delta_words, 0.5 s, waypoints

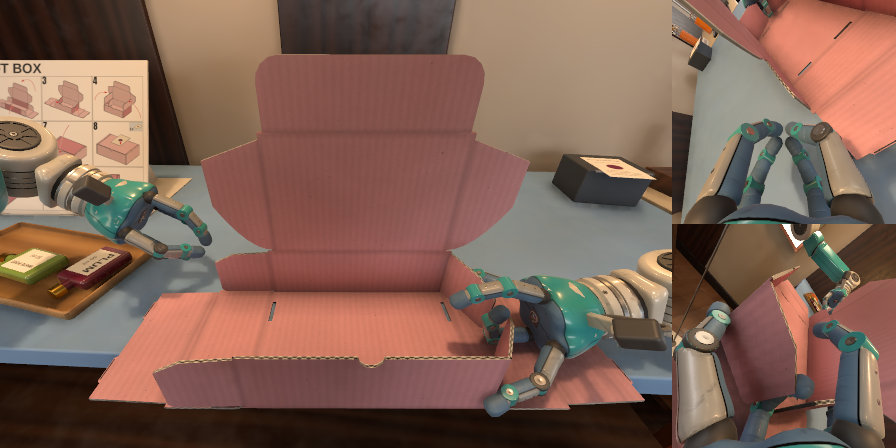R 137 260 209, -97 24 0, -3 -11 99, 126, tips 0 -76 120, 48 0 123, 0 88 115, 17 0 77. L -187 230 322, 82 57 1, 0 2 -100, 10, tips 0 12 123, 11 0 123, 0 -12 123, -11 0 123. Base. Head 2 31. Camera 1127, 0 52 85, 100 0 0

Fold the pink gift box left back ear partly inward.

R right 1 down 8 near 1 tipaway 1 tipleft 1t500511504i500500500m500494504r496500506 L right 44 down 22 near 20 tipaway 0 open 2t500500500i501500501m500499500r499500500 B500500500 E501499
